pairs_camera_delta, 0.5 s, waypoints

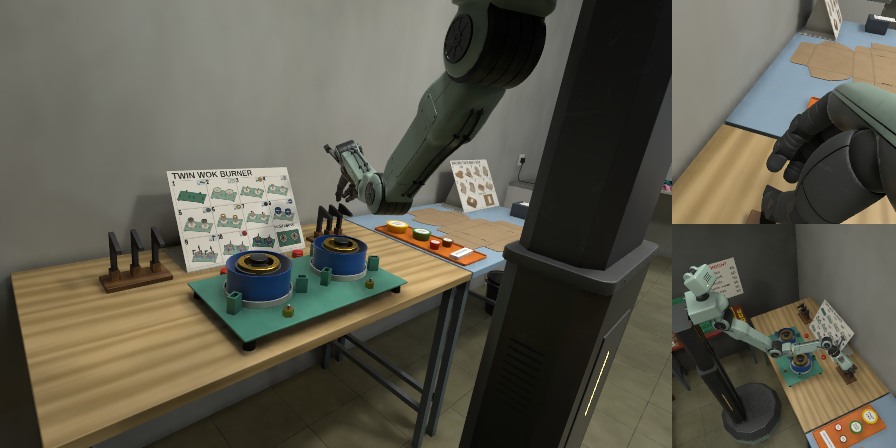R 28 -102 1441, -39 68 62, 75 -16 65, 18, tips 19 37 149, 31 74 150, 8 75 150, -13 49 80. Base. Camera 503, 10 -95 -30

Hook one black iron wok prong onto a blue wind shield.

position x=-5 y=+44 z=+19 rotation rx=+0.6 ry=+0.0 rz=+0.9 grip=+1 thumb thumb_x=+0 thumb_y=+0 thumb_z=+0 index index_x=+0 index_y=+0 index_z=+0 middle middle_x=+0 middle_y=+0 middle_z=+0 ring ring_x=+0 ring_y=+0 ring_z=+0 | base forward=+0 left=+0 turn_left=+0.0
